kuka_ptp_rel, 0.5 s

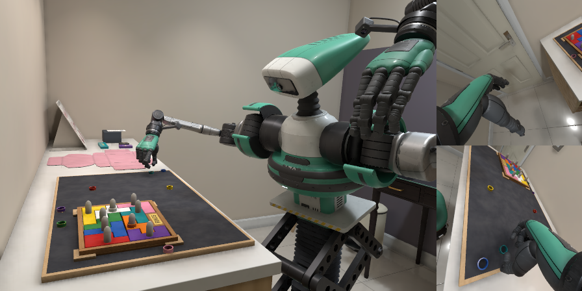R joints 127 123 -99 93 113 -88 -66, 293 -588 37, 0 1 -100, 77 64 0, 19, tips 17 23 106, 17 71 108, 6 44 74, -10 41 66, -21 39 59. L joints 109 82 -41 116 94 -107 33, 402 348 308, 0 0 -100, -100 0 0, 96, tips 15 12 123, 21 -106 124, 4 -106 125, -13 -107 122, -28 -104 102. Torso joints 159. Base. Camera 902 573 348, -63 -76 -16, -77 63 4

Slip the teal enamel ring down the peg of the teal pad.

R: PTP_REL {A1 -0.07, A2 0.19, A3 -0.42, A4 -0.15, A5 0.00, A6 0.29, A7 -0.49}
R: GRIP(19.4)
L: PTP_REL {A1 0.01, A2 -0.07, A3 -0.02, A4 -0.01, A5 -0.04, A6 -0.02, A7 0.03}
